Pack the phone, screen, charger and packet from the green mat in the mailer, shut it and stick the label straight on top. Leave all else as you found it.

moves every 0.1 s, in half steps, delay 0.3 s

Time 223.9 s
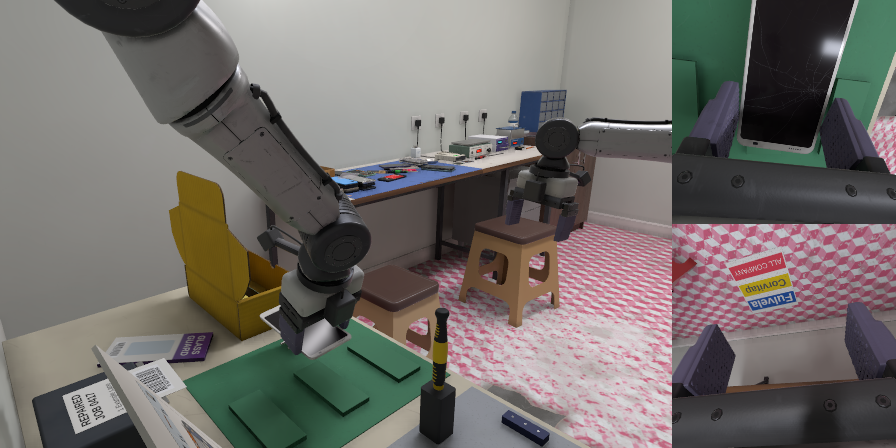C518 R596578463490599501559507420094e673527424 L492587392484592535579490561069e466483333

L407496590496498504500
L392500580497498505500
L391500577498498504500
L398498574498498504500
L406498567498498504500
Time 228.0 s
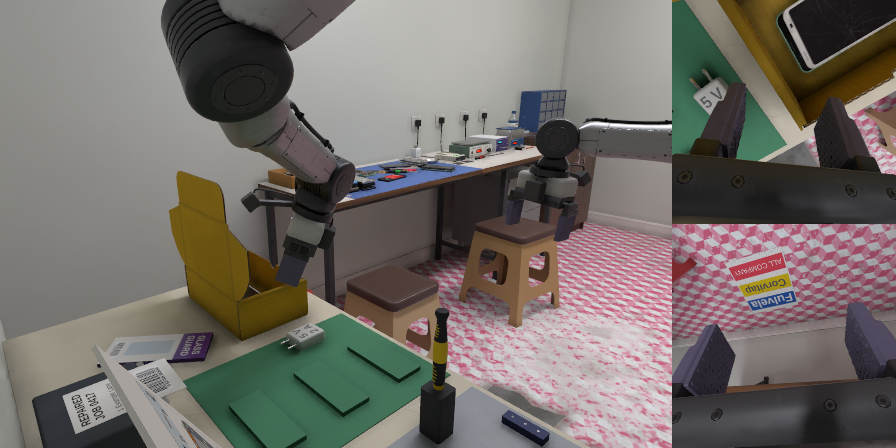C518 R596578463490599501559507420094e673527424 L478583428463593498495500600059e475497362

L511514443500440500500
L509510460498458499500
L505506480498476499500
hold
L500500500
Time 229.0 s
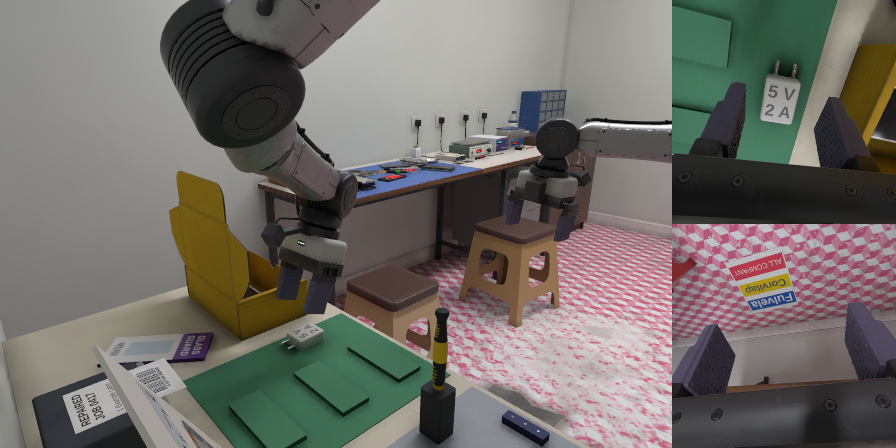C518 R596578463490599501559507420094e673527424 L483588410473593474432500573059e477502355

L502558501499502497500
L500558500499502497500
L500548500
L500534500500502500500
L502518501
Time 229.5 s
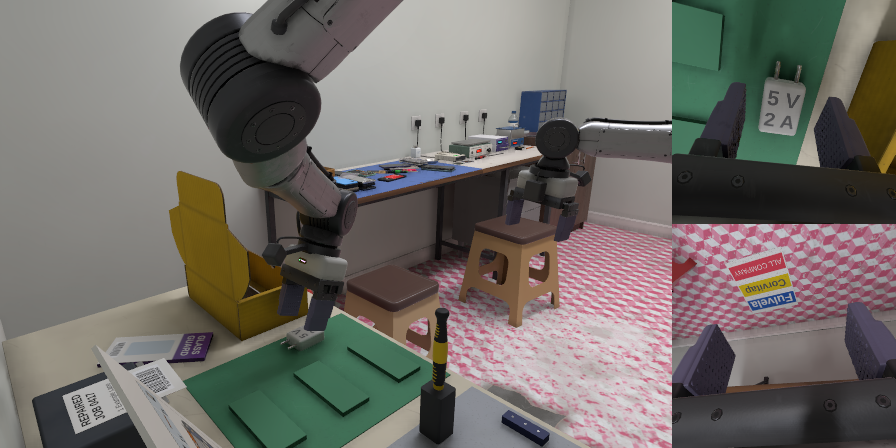C518 R596578463490599501559507420094e673528424 L483597410474593474433501574059e480506357

hold
hold
L498500499500500500473
hold
hold
hold
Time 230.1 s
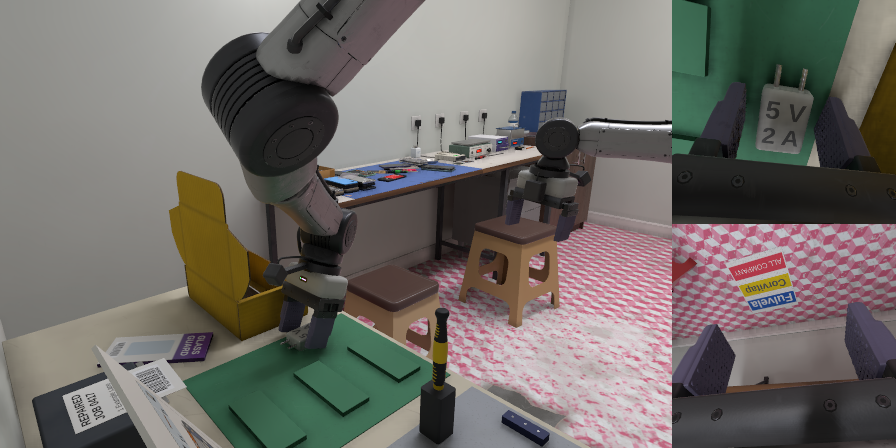C518 R596578463490599501559507420094e673527424 L483603410473593474433502574059e484510359

hold
hold
hold
hold
hold
L500500500500500500493
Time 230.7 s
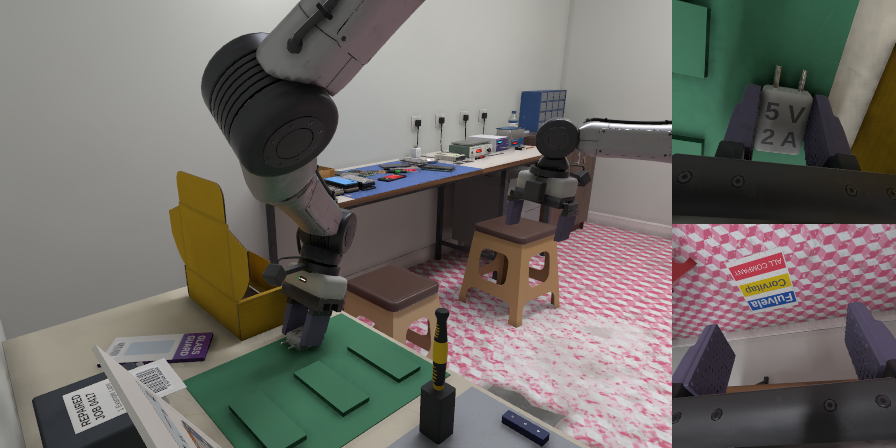C518 R596578463490599501559507420094e673527424 L483603410473593474433502574038e484510359

L500500500500500500504
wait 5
L502482501
L501460507500506500500
L500440527500526500500
L500428549500546500500
L503422564500560500500
L503424569500568500500
L501430570502570501500e476460526
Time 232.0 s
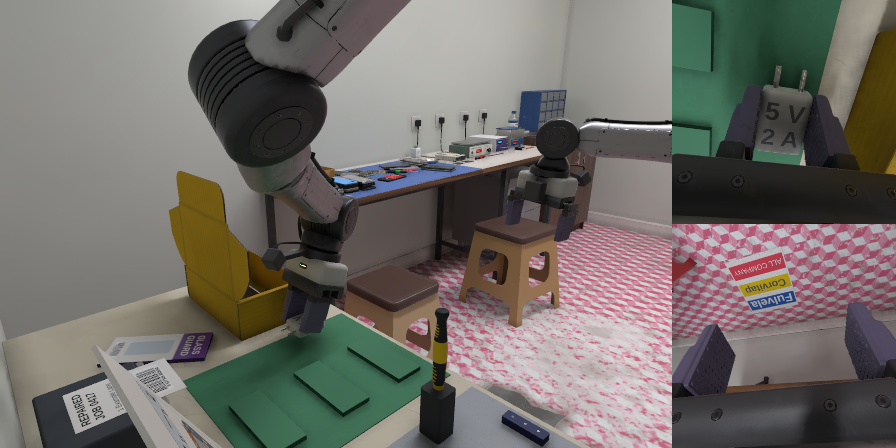C518 R596578463490599501559507420094e673527424 L483596412472593476439502579037e481507358

L492440570502570501500
L460470561500568500500
L430500550500570500500
L412516541503570499500
L409518542503570499500
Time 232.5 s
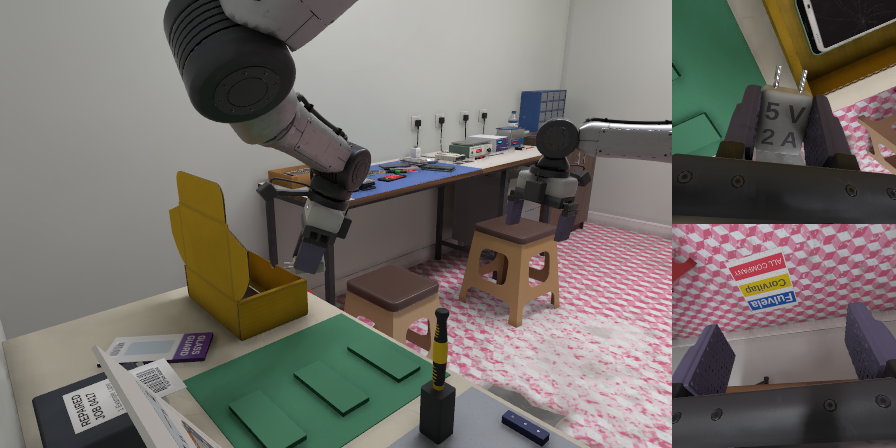C518 R596578463490599501559507420094e673527424 L483577430463593497495501600037e474497363

L412518541503568499500
L418518539502564501500
L431514530502552501500
L452510520500538500500
L476504512500520500500
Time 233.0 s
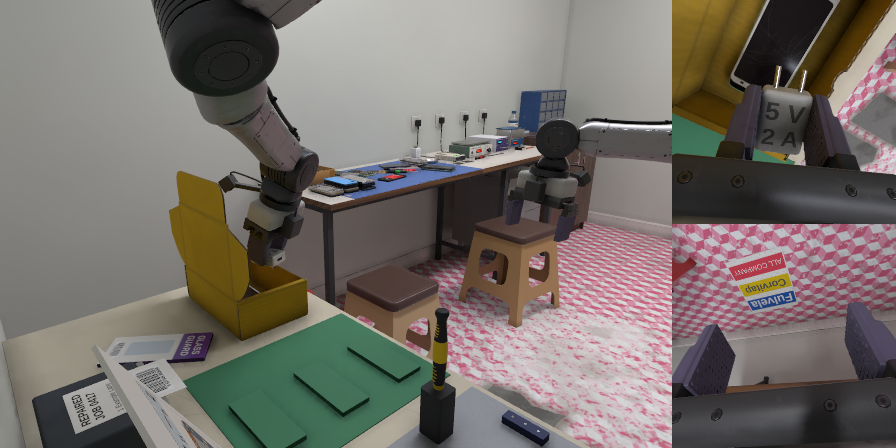C518 R596578463490599501559507420094e673527424 L463580442469593520555500583037e471491365

hold
hold
hold
hold
hold
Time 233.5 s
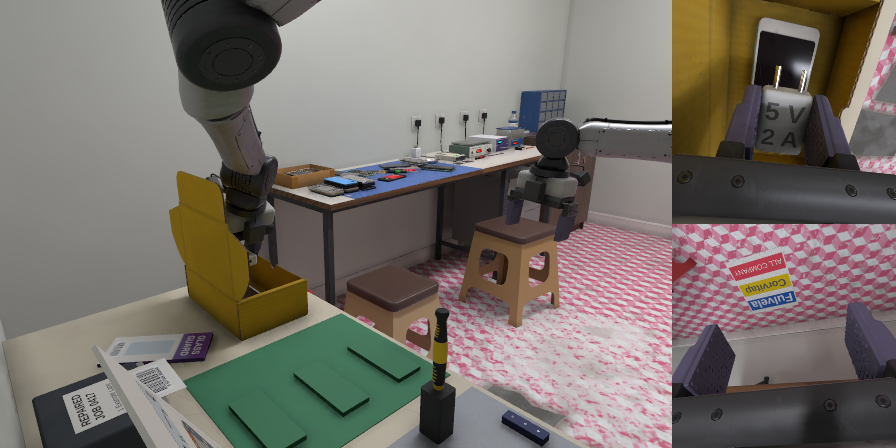C518 R596578463490599501559507420094e673527424 L452582447476593528577500564037e472490369

L498500499
hold
L499500497
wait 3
L500524500
L500548500
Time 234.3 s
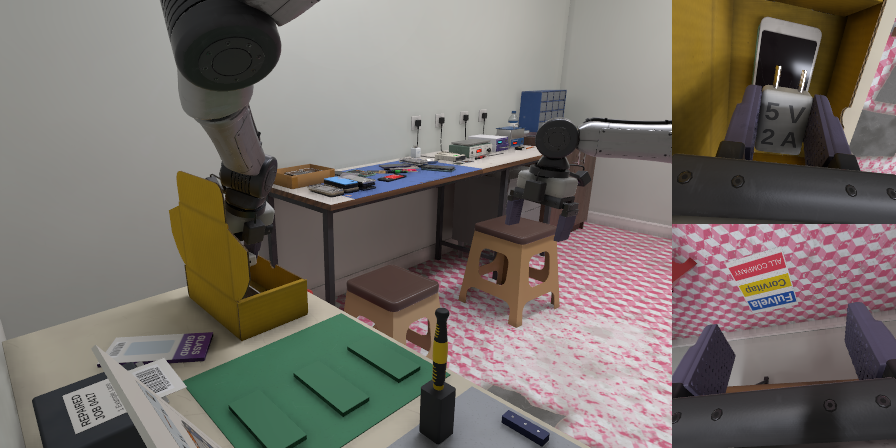C518 R596578463490599501559507420094e673527424 L452582447476593528577500564037e472490369

L502568501
L502572501
L500560500
L500538500502500501513
L498518499
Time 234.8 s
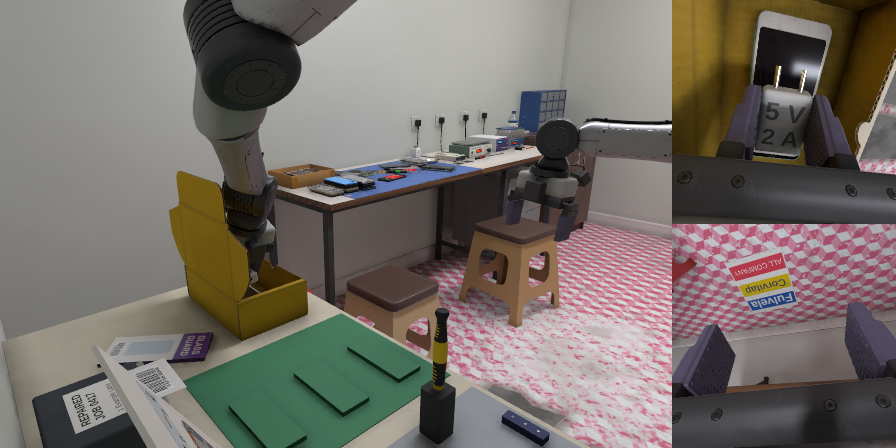C518 R596578463490599501559507420094e673527424 L452593447476593528577500564037e476495372

hold
hold
hold
L502500501
hold
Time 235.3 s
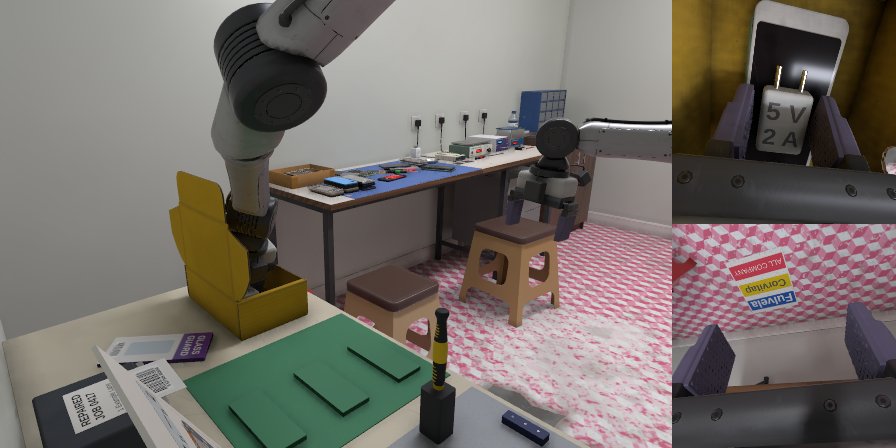C518 R596578463490599501559507420094e673527424 L452600447476593529577500564050e482501377

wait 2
L500480500
L500454500500500500540
L504418500500500500540
L516392499500500500540
L536382496498500499539
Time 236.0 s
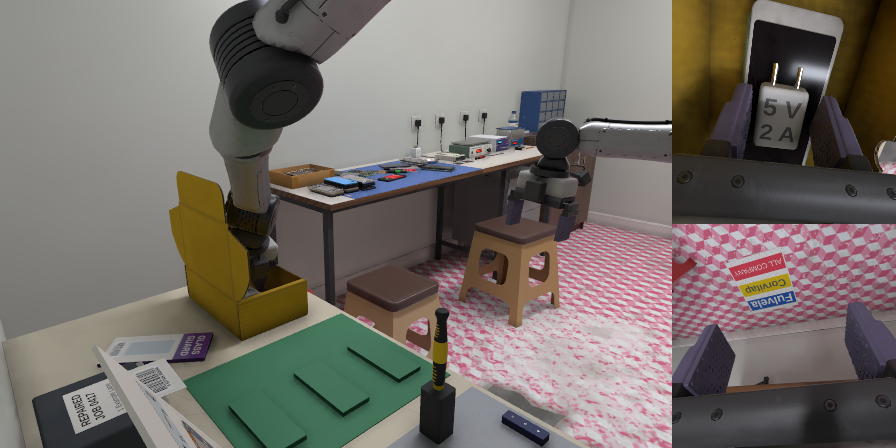C518 R597578463490599501559507420094e673527424 L452597447476593529577500564050e481501376

L549384496
L537378498
L513366500
L497360496
L488366489
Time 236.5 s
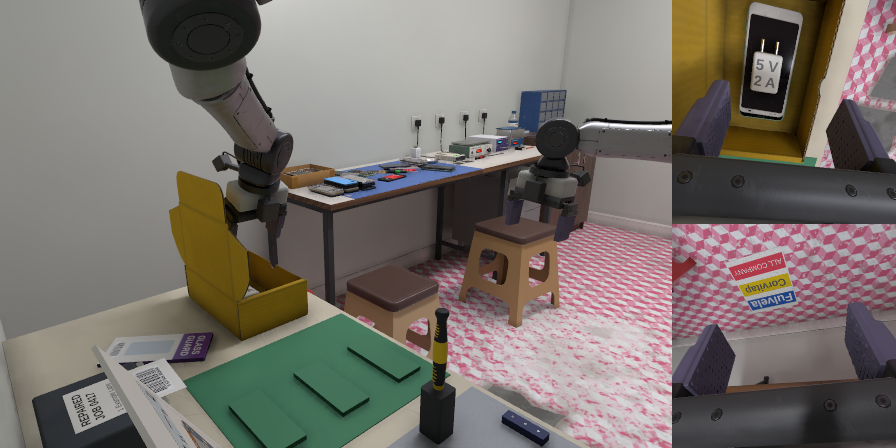C518 R596578463490599501559507420094e673527424 L460569446476593529577500564086e468485364

L459396461
L429430433
L406466410
L400488405501496498500
L397500403502486501500
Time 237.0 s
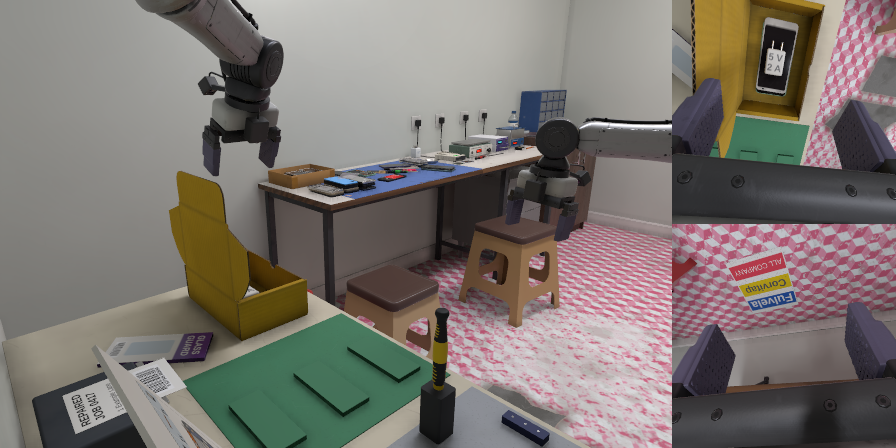C518 R597578464490599501559507420094e673527424 L455537441476593529577500564093e461468353

L398504404502474501500
L407526413501456503500
L423556425501442503500
L455596455501438503500
L485626481501438503500e504568558
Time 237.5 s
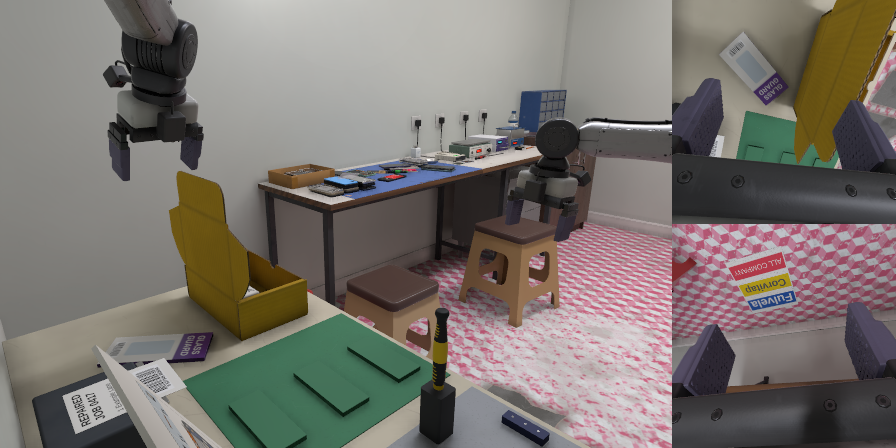C518 R596578463490599501559507420094e673527424 L428535417472592526568500574093e459456335

L499642497500440504500
L502640501502442505500
L504638497500448504500
L504626497501458503500
L504598500499474502500
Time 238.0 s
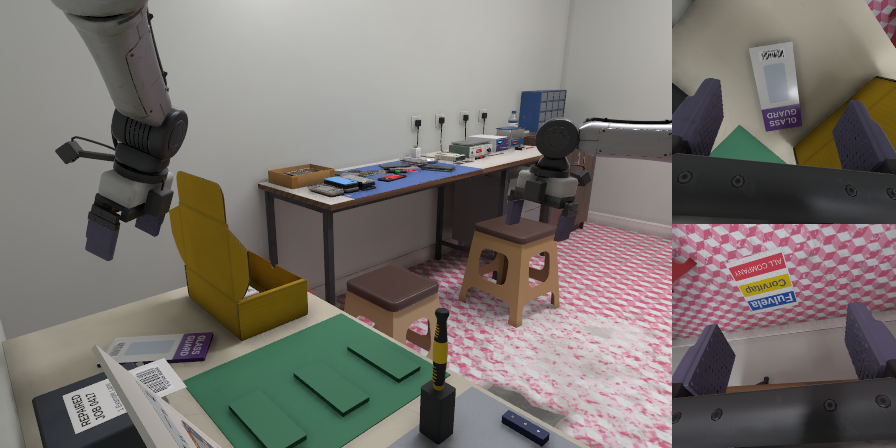C518 R596578463490599501559507420094e673527424 L420563408460591508519500598093e460467343

L504566502
L502534501499498502500
L501512503
hold
hold
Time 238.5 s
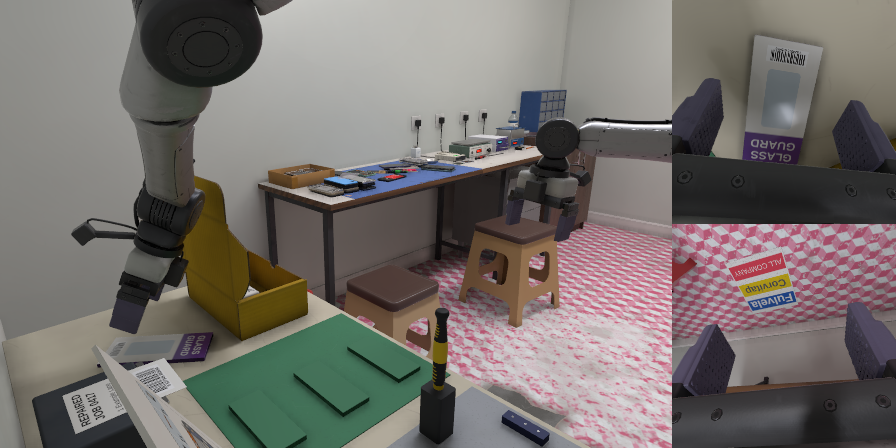C518 R596578463490599501559507420094e673527424 L420589407458591497493500600093e469489358

hold
hold
L502500501
hold
L502500501
hold
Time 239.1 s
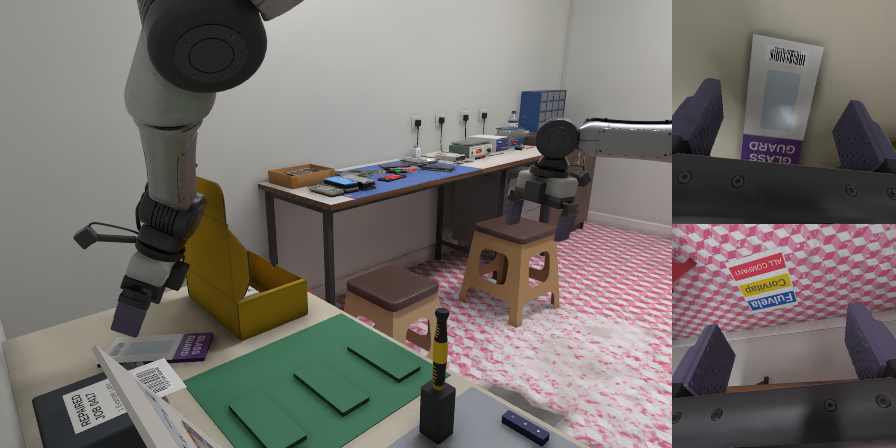C518 R596578463490599501559507420094e673527424 L420589408458591497493500600093e470490359

hold
L500520500
L500542500
L502558501500498500500
L500558500
L500548500
L500534500
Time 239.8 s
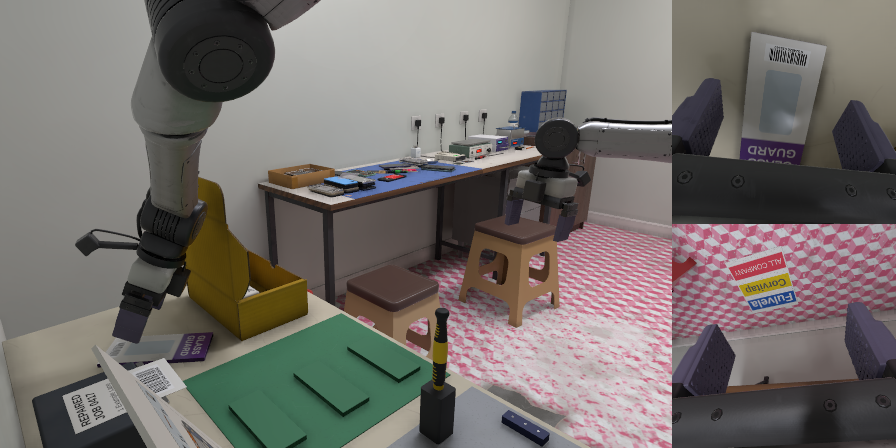C518 R596578463490599501559507420094e673527424 L420593408458591497493500600093e472494362

L498516499
L498504499
hold
L502502501500500500477
hold
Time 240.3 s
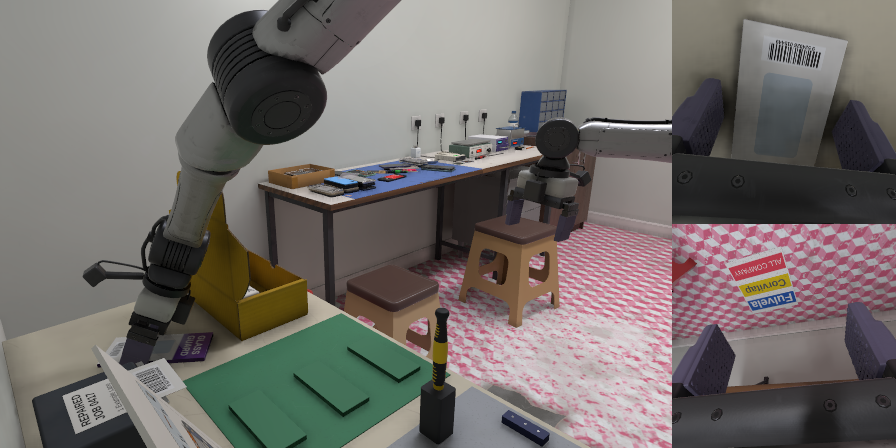C518 R597578463490599501559507420094e673527424 L420604408458591497492500600094e482504370

hold
hold
hold
hold
hold
hold
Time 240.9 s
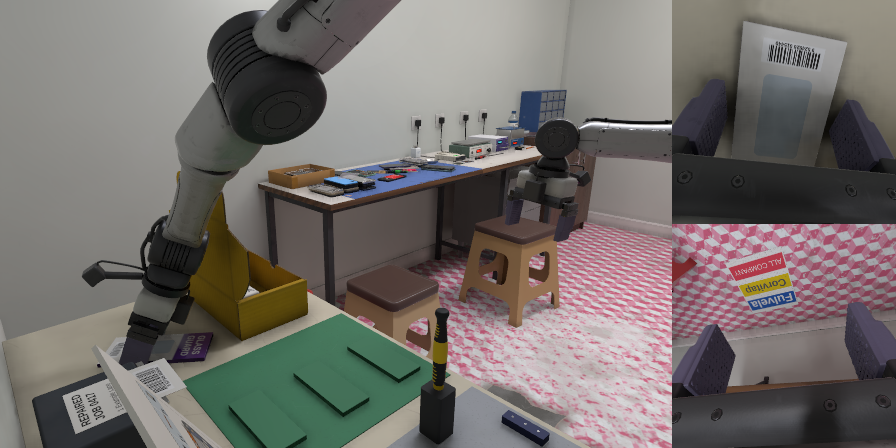C518 R596578463490599501559507420094e673527424 L420604408458591497492500600084e482504371

L501502498500500500496
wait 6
L500482500
L500460500500502500500
L496426498500512500500
L497400501500520500500
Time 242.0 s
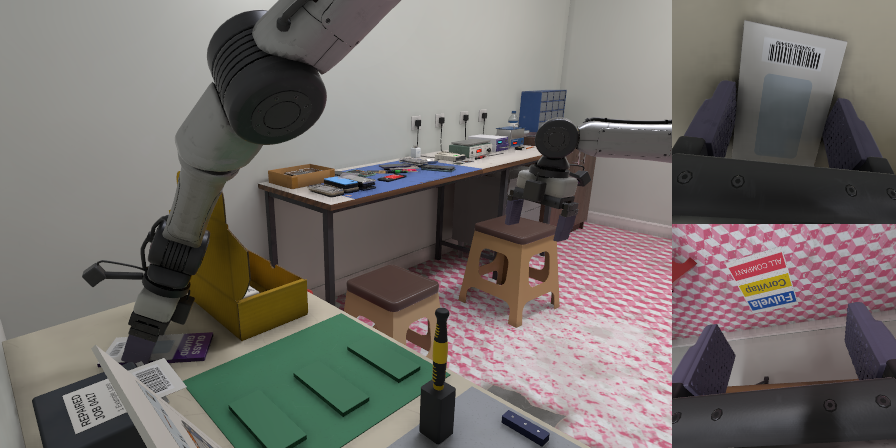C518 R596578463490599501559507420094e673527424 L420604408458591497492500600073e482504370

L497380501500526500500e432394425
L499370502501532498500e444390429
L499364502501536498500
L499362502500536500500
L501364503500536500500
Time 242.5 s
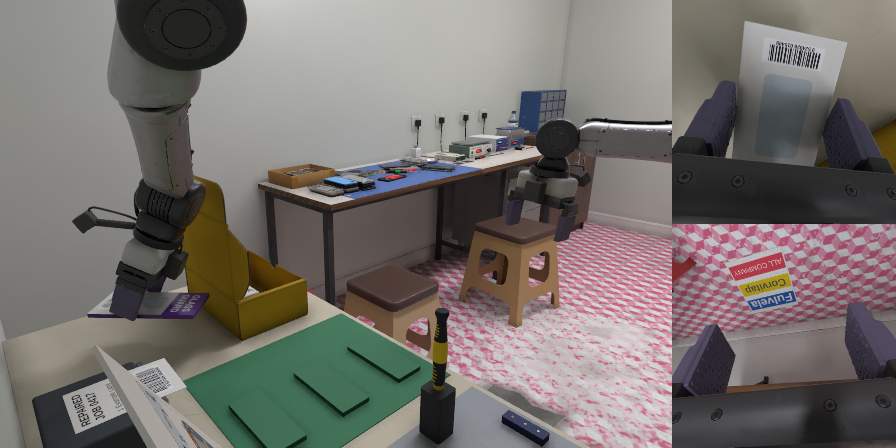C518 R596578463490599501559507420094e673527424 L420581408457590503508500600073e467485355

L502364505498534499500
L517376520499536497500
L537396541501540498500
L565434566500540500500
L586472586500538500500
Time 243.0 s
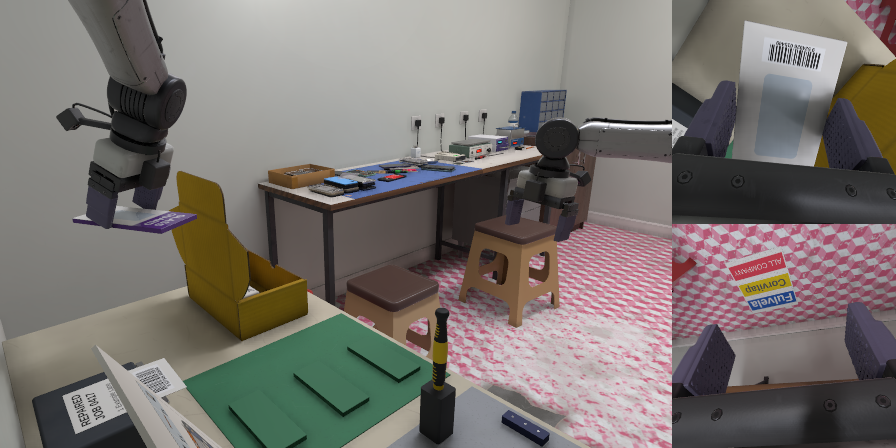C518 R596578463490599501559507420094e673527424 L421545409461591516539500592073e459460338

L598494599500536500500
L599502597500534500500
L591512591500528500500
L581530584501522498500
L551568559501512498500e511548562
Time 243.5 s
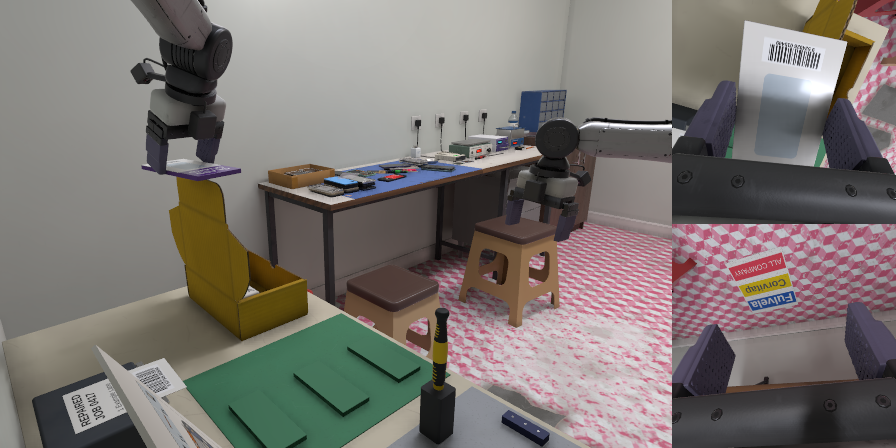C518 R596578463490599501559507420094e673527424 L441534429469591528568500574073e459459339

L518608531e516552553
L497630514
L492636507
L488630510
L485622512
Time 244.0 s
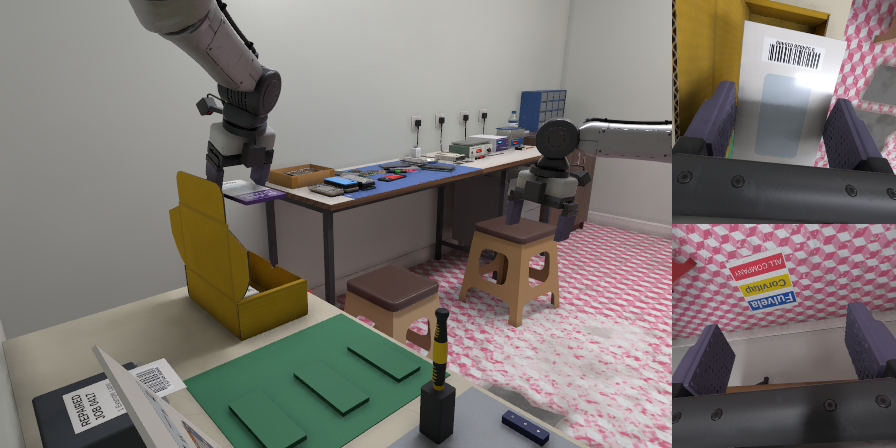C518 R596578463490599501559507420094e673528424 L454551445474591532577500564073e462471355

L482592518
L479556519
L483526512
hold
L498502499
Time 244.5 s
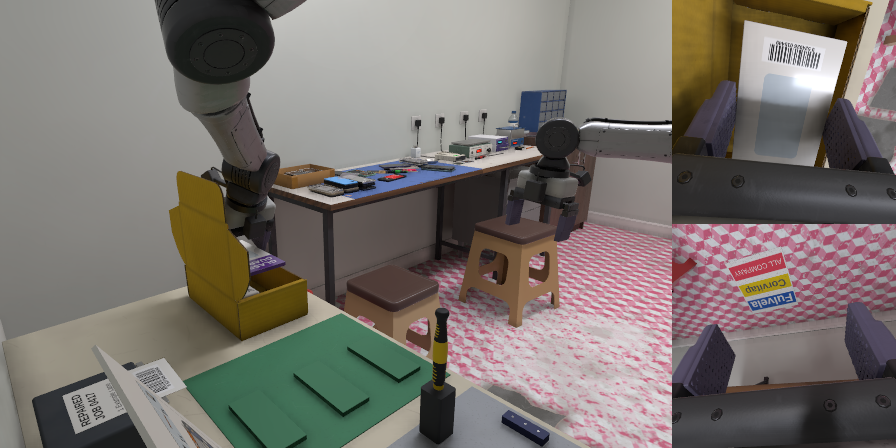C518 R597578463490599501559507420094e673528424 L452580449474591532577500564073e471488368

hold
L500502500
L500514500
L500530500
L500544500
L500550500
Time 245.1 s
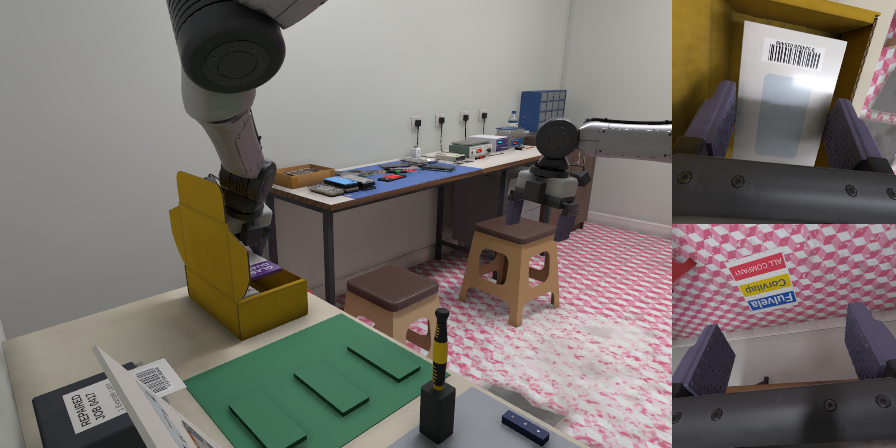C518 R596578463490599501559507420094e673528424 L450582450473591532577500564073e473491371

L500544500
L501532498499500502514
L498516499
L498506499
hold
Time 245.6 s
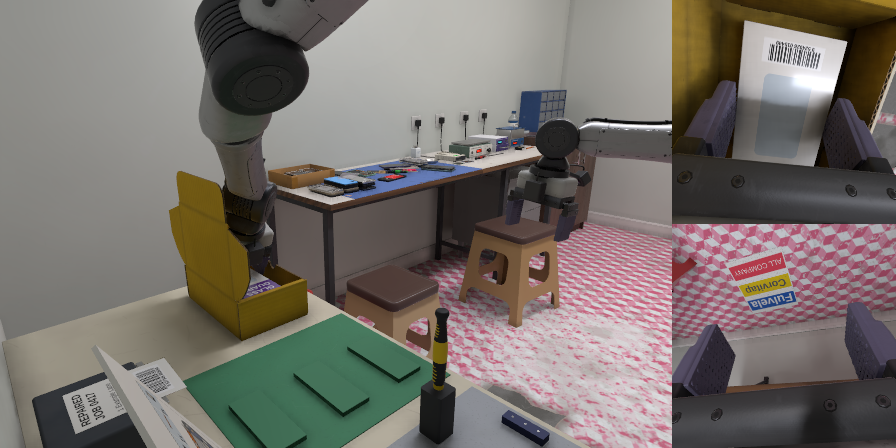C518 R596578463490599501559507420094e673528424 L450593450474591532577500564073e478497375

hold
hold
hold
hold
hold
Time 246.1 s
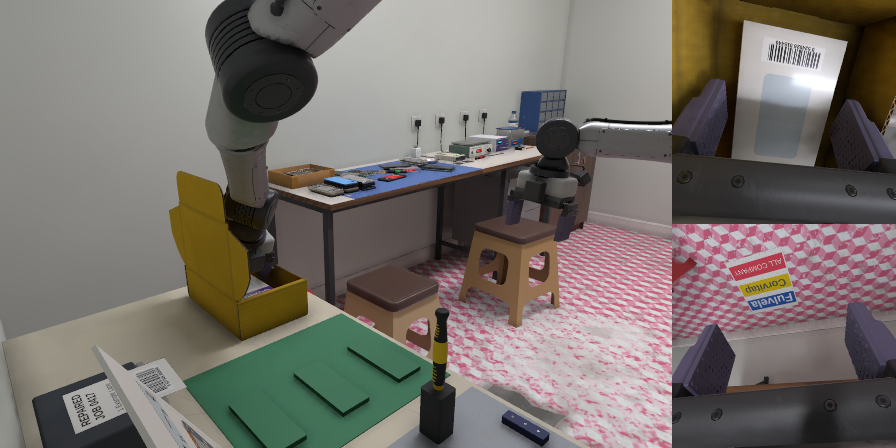C518 R596578463490599501559507420094e673528424 L450595450473591532577500564087e480499377

L500480500
L502458501501498498460
L507436499501486498460
L517432493500470500460
L531456487498450499500
L539488480499434497500
L541506472499428497460
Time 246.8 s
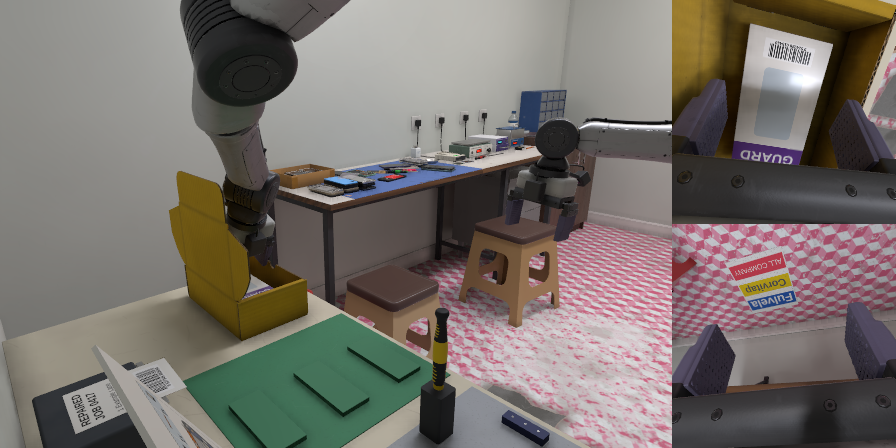C518 R596578463490599501559507420094e673528424 L451585449471591530572500569087e475494373

L538506465498428499461
L535502462498428499500
L536502460499426497500
L537502458499426497500e509512500
L537502458499428497500
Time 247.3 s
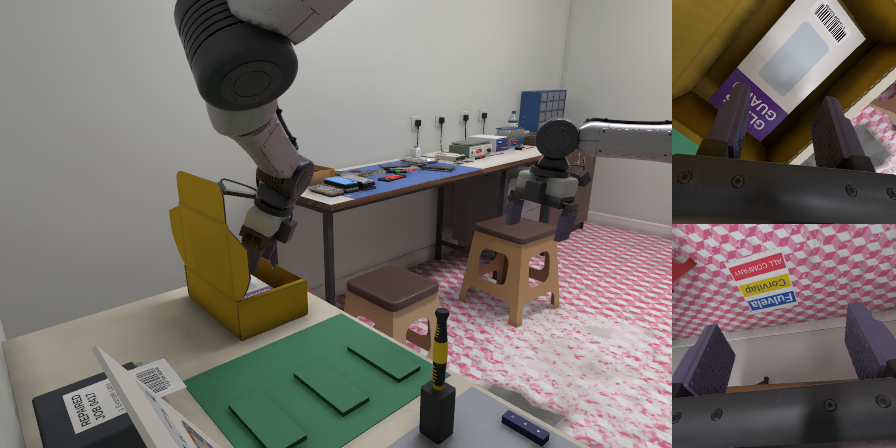C518 R596578463490599501559507420094e673528424 L460582442460591508521500598049e475495370

L536502460501430498500
L535504462501432498500
L531502471501444498500
L522500480499460497500
L510500489499480497500
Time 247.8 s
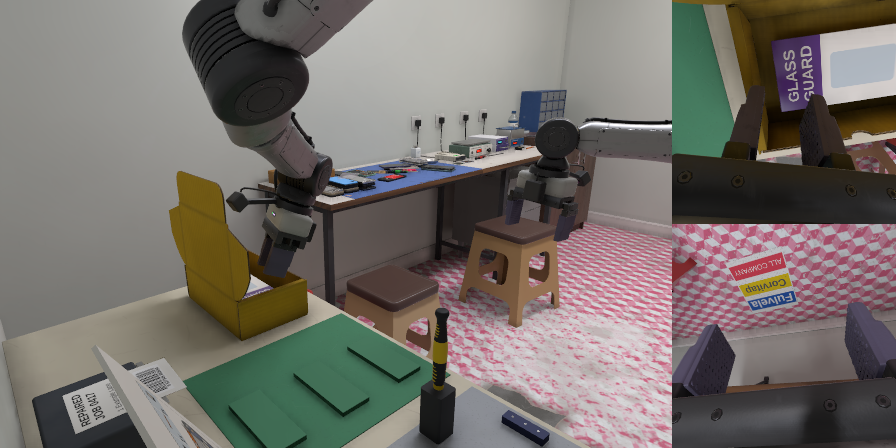C518 R596578463490599501559507420094e673527424 L470583432465592484457499590032e477499369

hold
hold
hold
L498518499
L498538499
L501548498
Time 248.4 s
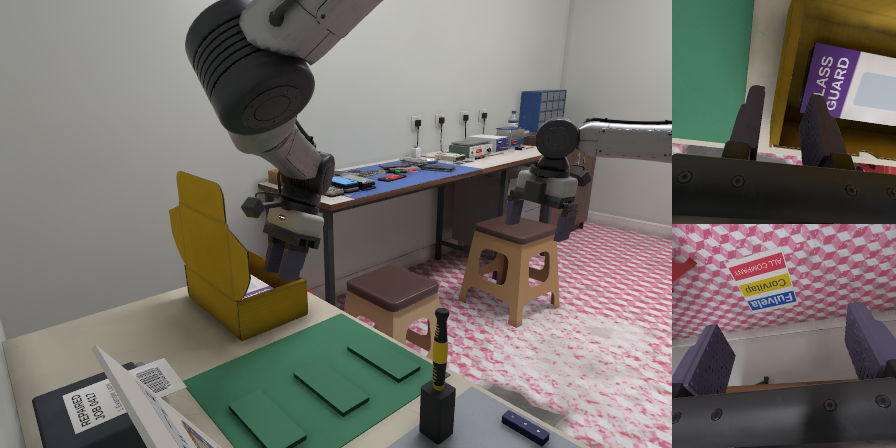C518 R596578463490599501559507420094e673527424 L474583428472593476436500577032e479501367

L502544501
L500528500
hold
hold
L500498500502500501468
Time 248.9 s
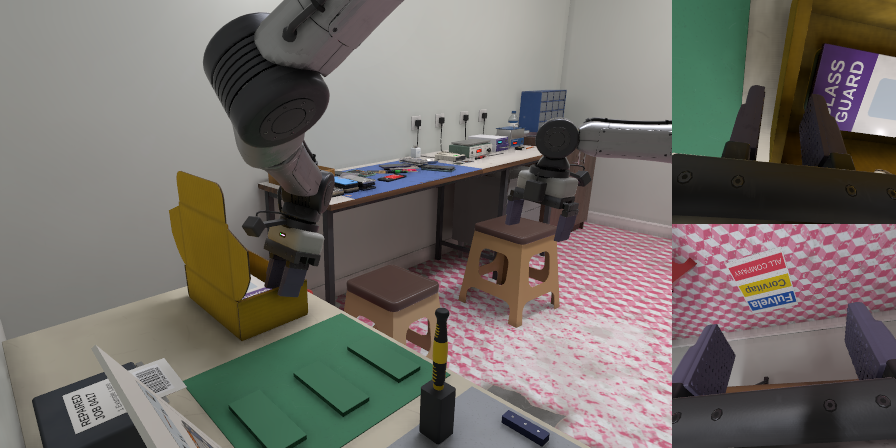C518 R596578463490599501559507420094e673527424 L474592428472593476436501577032e483505370

hold
L500500500
hold
hold
hold
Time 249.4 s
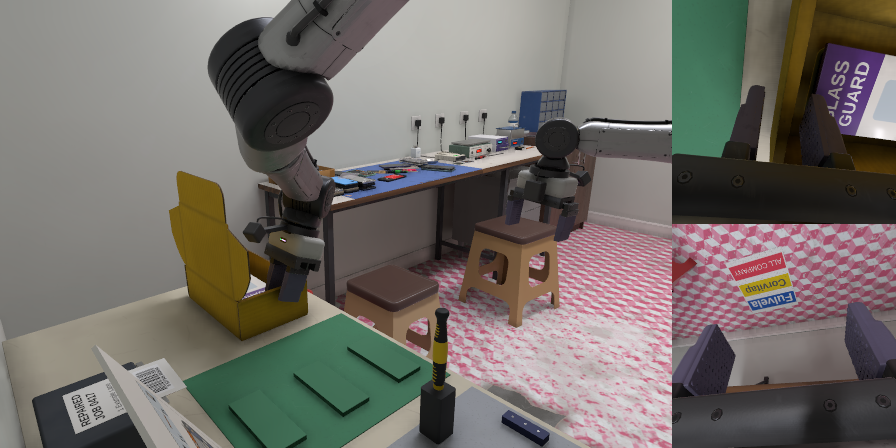C518 R596578463490599501559507420094e673527424 L474593427471593476436500577032e483506370

hold
hold
hold
hold
L490500493500512500500
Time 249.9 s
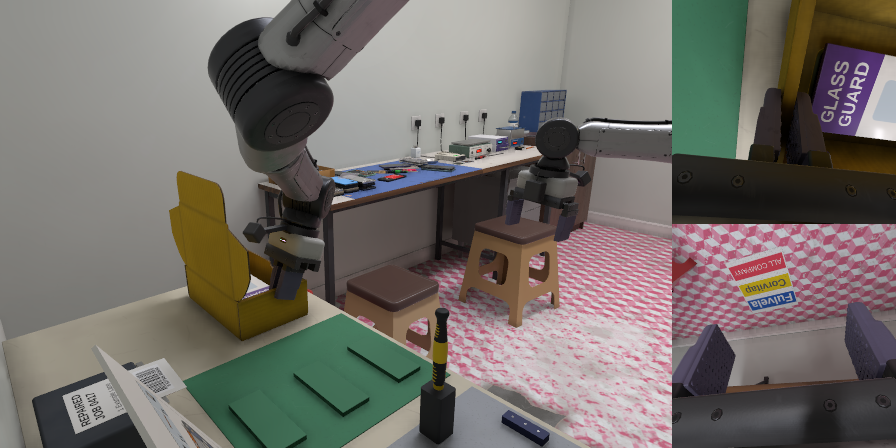C518 R596578463490599501559507420094e673527424 L473593428471593476436500577009e483506370

L481500484500526500500
L472500475500538500500
L470500471498546499500
L464500473500548500500
L463500475500548500500
L463500477500550500500
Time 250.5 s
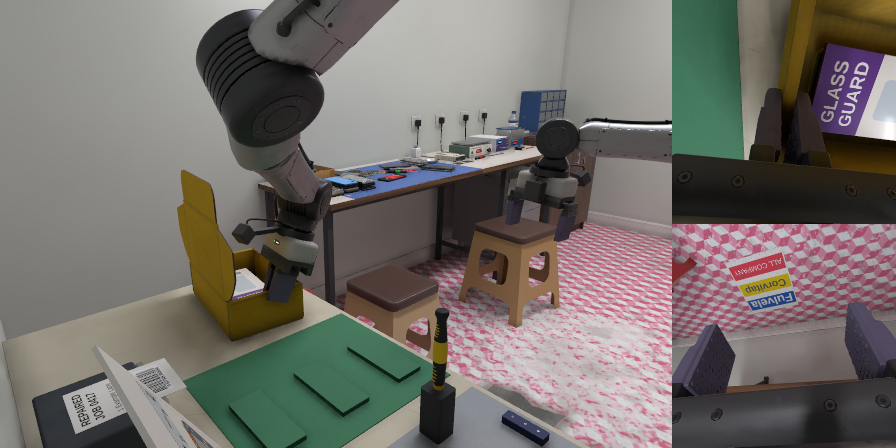C518 R596578463490599501559507420094e673527424 L470593425468593482450500586009e480504366

L463500479500550500500
L462500483500548500500
L462500486499548502500
L464500486499548502500
L466500487499550502500
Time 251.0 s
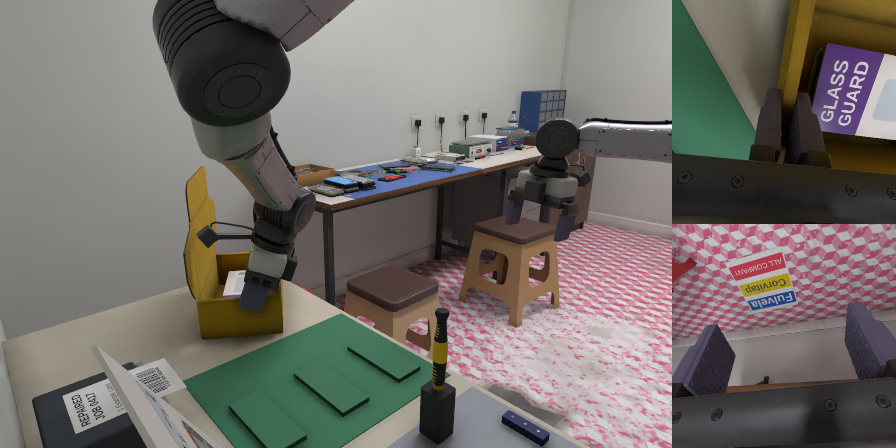C518 R596578463490599501559507420094e673527424 L461593418463593498493500600009e474497357

L467500490499548502500
L470500494499548502500
L472500497500548500500
L476500499500548500500
L480500499500548500500
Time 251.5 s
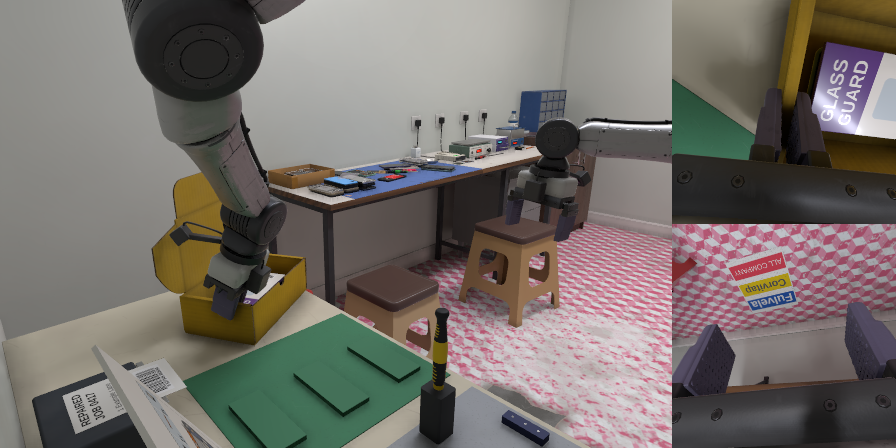C518 R596578463490599501559507420094e673527424 L451593415466593514537500593009e470491352

L485500499499548502500
L488500501499542502500
L492500503500532500521
L496500503502518501500
hold
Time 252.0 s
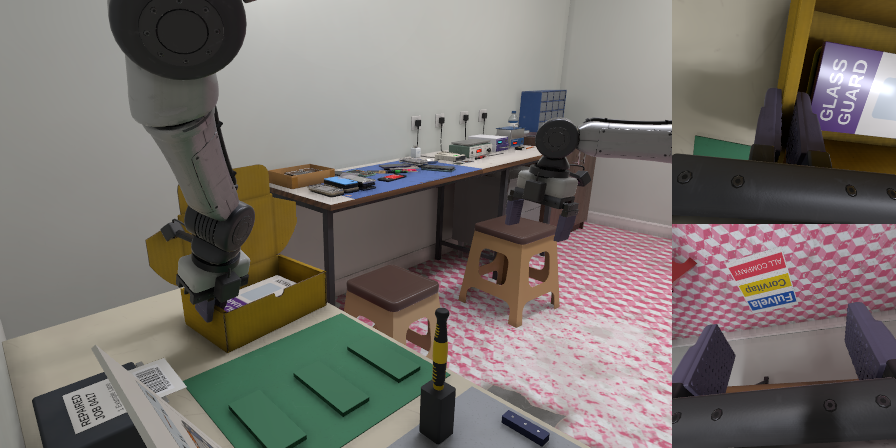C518 R596578463490599501559507420094e673527424 L445593415475593527573500568009e467487351

hold
hold
hold
hold
hold
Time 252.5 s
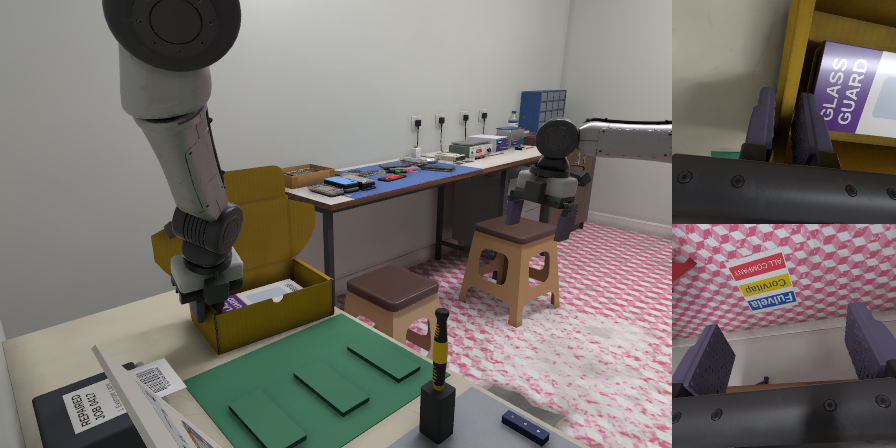C518 R596578463490599501559507420094e673527424 L444593415479593532583500556022e467486352

L500482500
L500460500498500499470
L505426503
L516402508
L537390516498500499500
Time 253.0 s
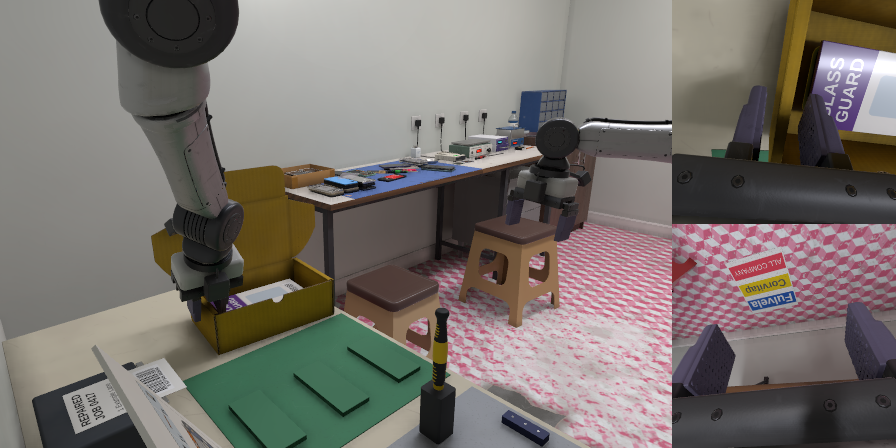C518 R597578463490599501559507420094e673527424 L445590415479593532583500556030e466485351

L554388525496500498500
L562388533497500496500
L555390541497500496500
L535398560496500496500
L512408582495500497500e496490543
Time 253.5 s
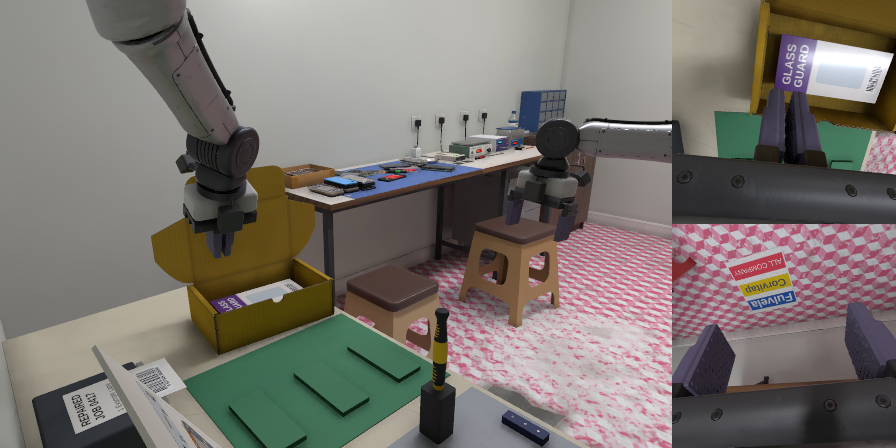C518 R596578463490599501559507420094e673527424 L453564419480593530583500556000e461470343

L490426596495500497500
L475440593
L477460571499500497500
L485474548
L491488522498498499500
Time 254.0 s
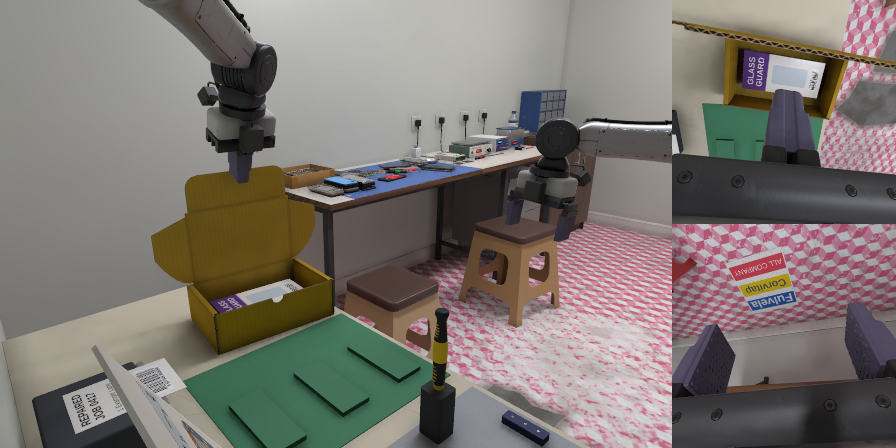C518 R596578463490599501559507420094e673528424 L457540438482595526583500556000e460464349

hold
L499498502
L500500500
L500502500
L500514500500502500500
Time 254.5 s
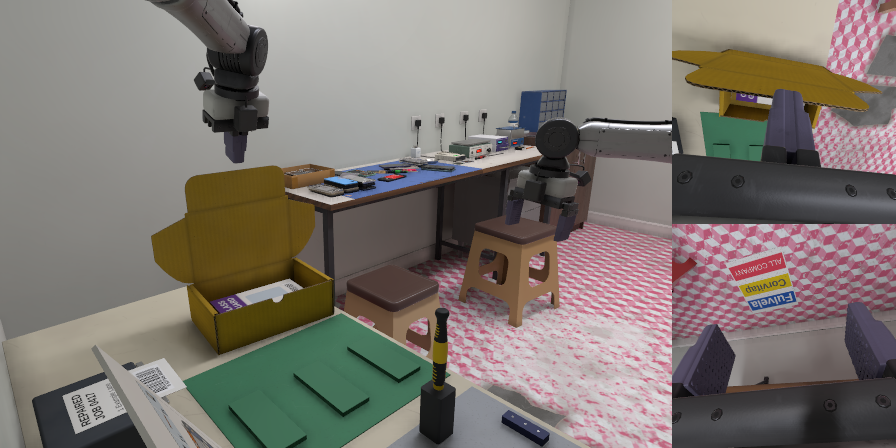C518 R596578463490599501559507420094e673528424 L454536447483595525582500557000e460466357

L502526501
L503528499
L503522499
L500516500
L502512496
L516512477500500500500
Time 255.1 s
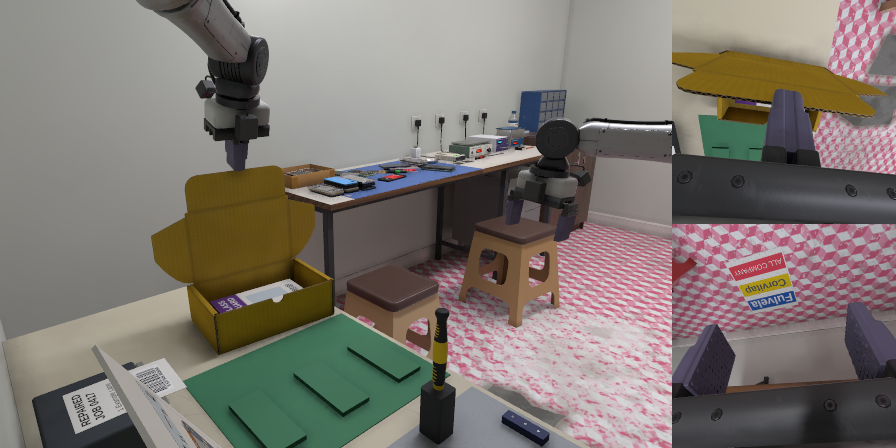C518 R596578463490599501559507420094e673528424 L455540447483595525583500556000e461468358

L531516457
L534520450
L531524457
L523526467
L517530475
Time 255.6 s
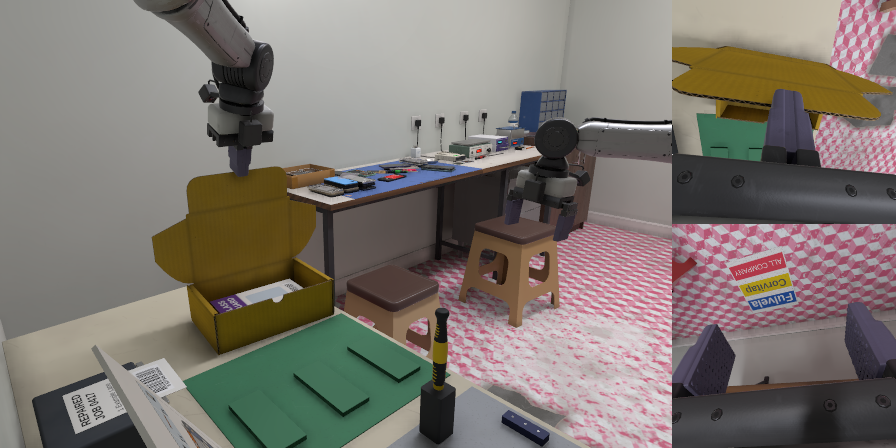C518 R596578463490599501559507420094e673528424 L457541443482595526583500556000e460467355

L513534479
L511542483
L510548485
L508550488
L502552496
